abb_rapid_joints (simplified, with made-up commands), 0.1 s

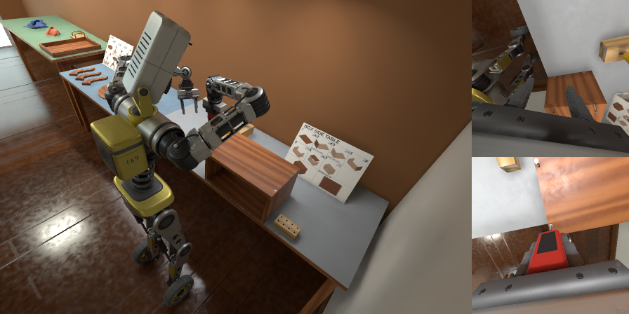R joints 119 16 -107 103 -65 77 75, 376 -10 1110, 2 0 -100, 9 -100 0, 42. L joints 99 60 -101 101 -67 80 103, 416 233 1042, -14 -32 -94, 91 -42 0, 60. Torso joints 485. Base. Camera -301 -732 1780, 58 48 -66, 70 -71 9
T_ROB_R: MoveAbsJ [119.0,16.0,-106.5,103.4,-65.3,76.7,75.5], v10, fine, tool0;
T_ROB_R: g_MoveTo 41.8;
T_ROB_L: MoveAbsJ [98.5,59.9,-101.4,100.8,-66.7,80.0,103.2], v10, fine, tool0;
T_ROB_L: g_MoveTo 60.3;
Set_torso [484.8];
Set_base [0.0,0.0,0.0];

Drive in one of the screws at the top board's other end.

T_ROB_R: MoveAbsJ [118.1,16.0,-107.5,103.5,-65.8,75.6,76.8], v50, fine, tool0;
T_ROB_R: g_MoveTo 31.7;
T_ROB_L: MoveAbsJ [98.5,59.7,-101.4,100.5,-66.7,80.1,103.1], v20, fine, tool0;
